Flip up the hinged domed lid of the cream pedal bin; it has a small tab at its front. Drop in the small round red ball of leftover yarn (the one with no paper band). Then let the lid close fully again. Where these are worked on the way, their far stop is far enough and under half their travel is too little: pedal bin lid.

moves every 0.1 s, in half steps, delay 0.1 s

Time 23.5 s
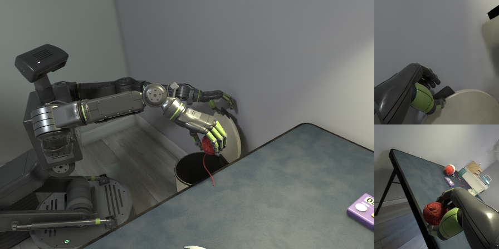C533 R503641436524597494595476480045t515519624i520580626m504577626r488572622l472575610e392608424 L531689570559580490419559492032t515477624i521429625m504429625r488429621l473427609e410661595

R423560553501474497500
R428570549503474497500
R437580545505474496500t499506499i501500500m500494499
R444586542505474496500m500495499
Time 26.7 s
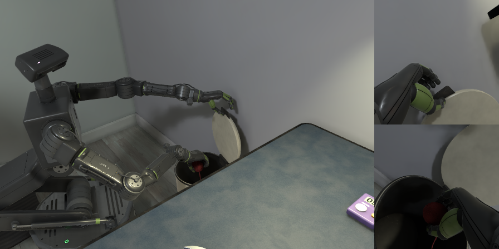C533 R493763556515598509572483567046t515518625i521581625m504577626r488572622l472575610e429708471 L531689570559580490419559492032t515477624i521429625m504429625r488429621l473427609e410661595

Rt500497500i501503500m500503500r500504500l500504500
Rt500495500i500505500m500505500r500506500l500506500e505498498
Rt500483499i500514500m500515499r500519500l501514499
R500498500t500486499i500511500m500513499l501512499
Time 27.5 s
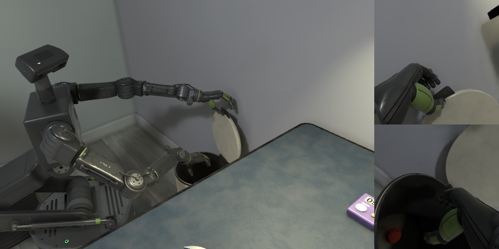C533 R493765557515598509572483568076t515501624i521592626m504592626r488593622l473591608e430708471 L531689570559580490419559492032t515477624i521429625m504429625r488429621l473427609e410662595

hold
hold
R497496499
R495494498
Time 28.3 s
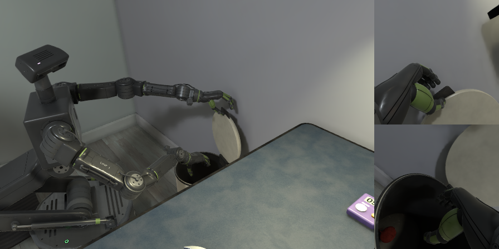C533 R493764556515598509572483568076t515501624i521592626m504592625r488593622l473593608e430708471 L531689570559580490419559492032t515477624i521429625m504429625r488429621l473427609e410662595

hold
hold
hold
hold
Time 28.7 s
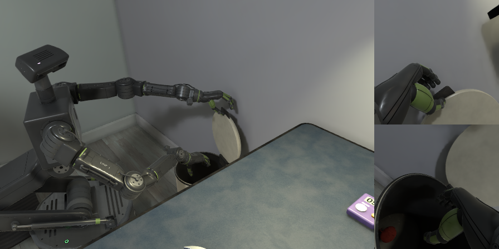C533 R493764556515598509572483568076t515501624i521592626m504592625r488593622l473593608e430708471 L531689570559580490419559492032t515477624i521429625m504429625r488429621l473427609e410662595

hold
hold
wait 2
R499486498i500501500m500501500l500501500 L496498500
R498474495t500498500i500502500m500502500r500502500l500502499 L493498499
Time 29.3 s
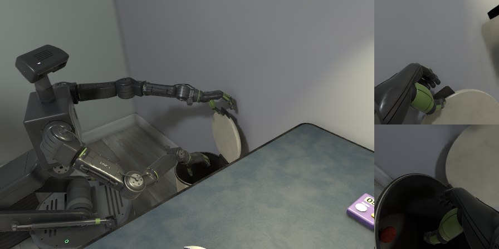C533 R492764557515598509572483568076t515501624i521592626m504592625r488593622l473594608e430708470 L531689570559580490419559492032t515477624i521429625m504429625r488429621l473427609e410662595

R499454483i500502500 L488500499
R498438470t500496500i500504500m500504500r500504500l499504498 L488502497
R498426451 L488508497
R494426437500498500500t500496500i500504500m500505500r500505500l499506497 L487514495
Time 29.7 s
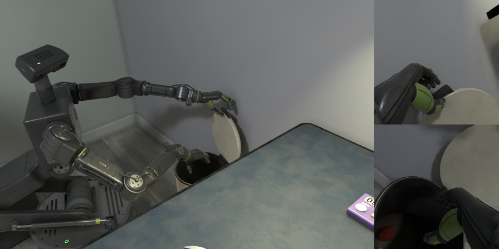C533 R492754552516598509572482568083t515498624i521596626m504595626r488596622l473593608e431703462 L530689569559580490419559492032t515477624i521429625m504429625r488429621l473427609e410662598

R496432425t500497500r500503500 L486516497
R496440417t500496500i500504500m500504500r500504500l499507497 L481516497e493508523
R496450410 L469514489499500498500e489512535
R495454408t500496499i500504499m500504499r500504500l499506497 L453508483498500495500i500501500e485518550
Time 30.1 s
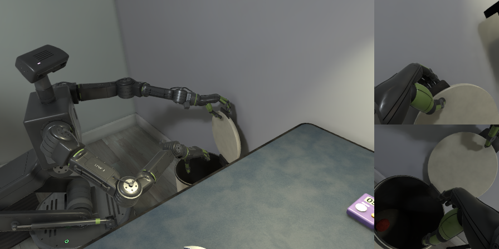C533 R492740535516598510571482568093t515493624i521601626m504600626r488601622l472598606e429694445 L526693568559580490419559492032t515477624i521429625m504429625r488429621l473427609e408665604

R494462407m500503500 L435506476499500494500
R495466404t500496499i500503499m500504500r500504500l500503498 L421508473503502492500
R497472412 L409516468505502491500
R496478425m500502500r500502500l500502499 L403524464502500490500e475540542
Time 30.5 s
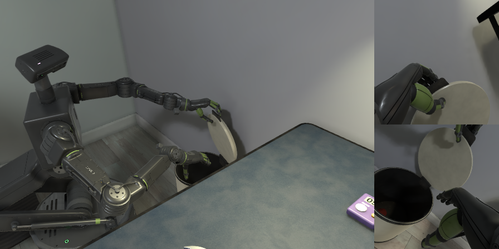C533 R491733514516598510571482568096t515489623i521605624m504605625r487605622l472602604e422685429 L512695563564577490423563493032t515477624i521429625m504429625r488429621l473427609e403672616

R496486447i500501500 L403534462502500490500e476542530
R498490466 L403542464505500491500t500502500i500498500m500498500r500498500l500498500e477546521
R500494485 L408554464505500491500e477554512
L412562464505500491500t500504500i500496500m500496500r500495500l500496500e479558503
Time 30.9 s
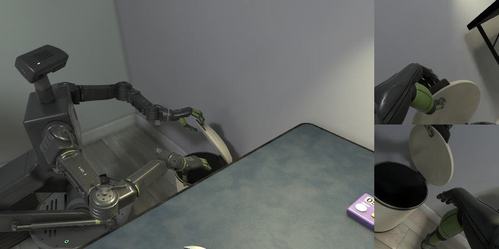C533 R491730504515598510571482568096t515488623i521605625m504606625r487607622l472604603e419681424 L492703555569572493428569495034t515478624i521428625m504428625r488428622l473426609e398682622

L420572467505500491500i500497500e479560496
L427578468505502491500t500505500i500495500m500495500r500495500l500495500e477562488
L437586471505502491500e477566482
L445592474505500491500t500505500i500495500m500495500r500496500l500495500e476564475
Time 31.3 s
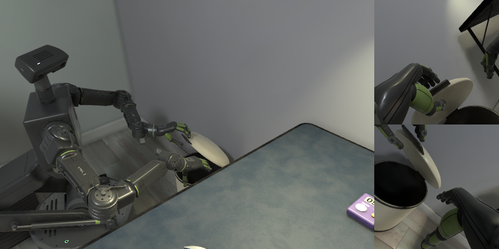C533 R491730504515598510571482568096t515488623i521605625m504606625r487607622l472604602e419681424 L477716549573568494432573497042t515481624i521424626m504424625r488423622l473422609e394692621

L456598480505500491500t500504500r500497500e475562472
R498496501499500498500 L464600483502500490500t500505500i500496500m500496500r500496500l500496500e476558469
L473598488502500490500i500497500m500497500r500497500e477552467
L482588493503500492500t501504500i500497500m500497500r500496500l500497500e480544465
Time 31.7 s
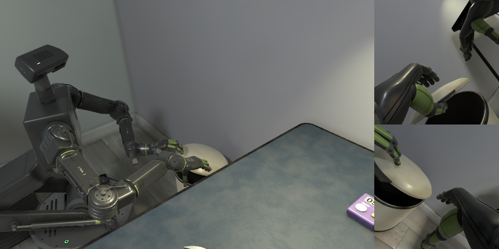C533 R491730504516598509571482568096t515488623i521605625m504606625r487607622l472604602e419682424 L467737544578563496437578499053t514488624i521419626m504419625r488419622l472416609e389705615

L489574494504500494500e484534468
L495562498502500495500t501502500i500498500m500498500l500498500e488526473
L497546499
L496536500501500497500t500501500m500498500r500499500
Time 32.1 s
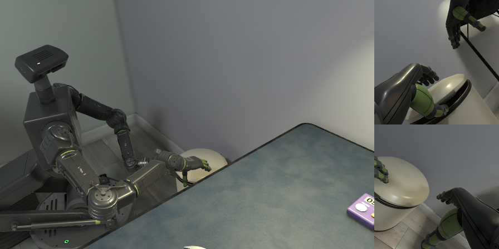C533 R491730504516598509571482568096t515488623i521605625m504606625r487607622l472604602e419681424 L465755543581558497442581501062t515493624i521416626m504416625r488415622l472413609e385714607

L486524497i500499500m500499500
L474514496t500499500
L463500496
L456490493t500502500i500496500m500496500r500496500l500496499
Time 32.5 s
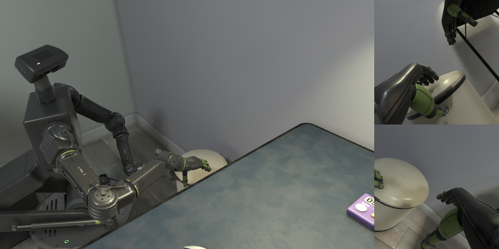C533 R491730504516598509571482568096t515488623i521605625m504606625r487607622l472604602e419681424 L462759542582557498443582501063t515493624i521415626m504415625r488415622l472412609e383716606

L453470492e493498518
L458450494t500505500i500494500m500494500r500494500l500496498e500490524
L469428498t500509500i500492500m500492500r500491500l500494497e505482531
L478416499t500506500i500495500m500495500r500495500l500496498e508478529
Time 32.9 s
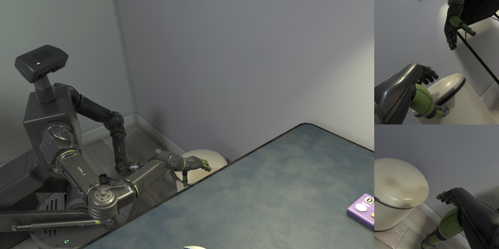C533 R491730504516598509571482568096t515488623i521605625m504606625r487607622l472604602e419682424 L452752540582558498442582501072t515497624i521409626m504409625r488409622l472409608e381715612

L487408501t500511499i500489499m500489500r500490500l500490496e512474527
L493412505t500506500i500494500m500494500r500494500l500493497e514472522
L497432503t500509499i500493499m500491500r500491500l499490495
L499456503i500496499
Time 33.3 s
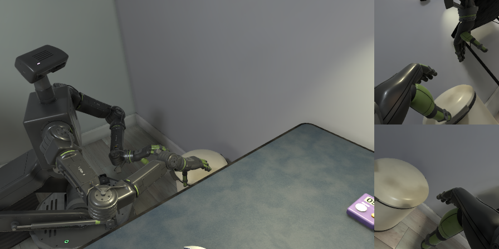C533 R491730504516598509571482568096t515488623i521605625m504606625r487607622l472604602e419681424 L449735541582558498442582501093t515507624i521398625m504399625r488399622l473402606e383711616

L499478503
hold
L500498500
hold
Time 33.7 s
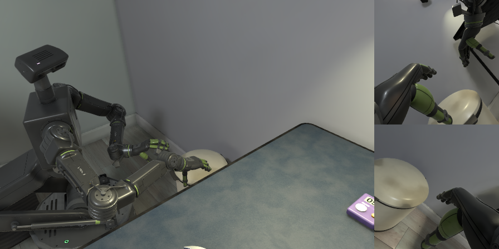C533 R491730504516598509571482568096t515488623i521605625m504606625r487607622l472604602e419681424 L449729541582558498442582501096t515512623i521395624m504394625r487393622l472398603e384709617

hold
hold
hold
L500500500
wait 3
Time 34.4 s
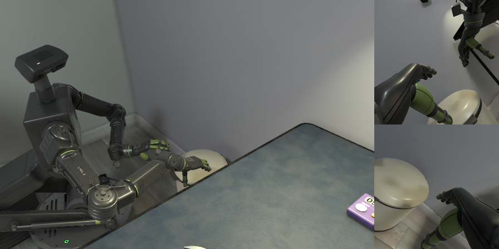C533 R491730504516598509571482568096t515488623i521605625m504606625r487607622l472604602e419681424 L449730541582558498443582501096t515512623i521395624m504394625r487393622l472398603e384709617

hold
hold
hold
hold
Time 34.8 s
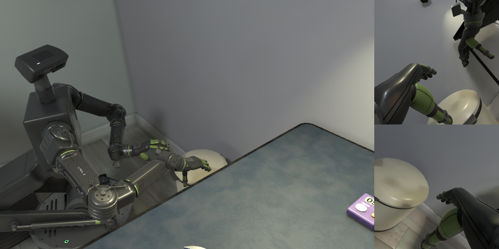C533 R491730504516598509571482568096t515488623i521605625m504606625r487607622l472604602e419681424 L449730541582558498443582501096t515512623i521395624m504394625r487393622l472398603e384709617

hold
hold
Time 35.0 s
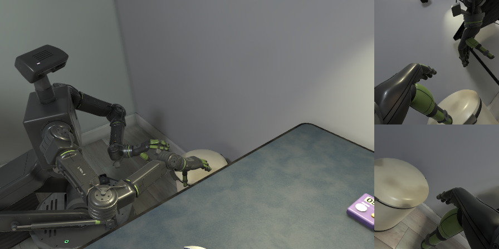C533 R491730504516598509571482568096t515488623i521605625m504606625r487607622l472604602e419681424 L449730541582558498443582501096t515512623i521395624m504394625r487393622l472398603e384709617

hold
hold
hold
hold
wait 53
done
